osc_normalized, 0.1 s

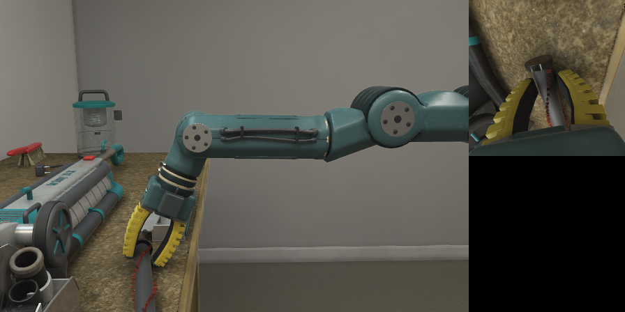R 691 -10 20, 41 8 -91, -89 -18 -42, 34. Base. Camera 554 666 331, -3 -98 -20, -100 3 0

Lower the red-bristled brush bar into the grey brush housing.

[-0.001, 0.000, 0.005, -0.001, 0.000, -0.004, 1.00, 0.000, 0.000, 0.000]
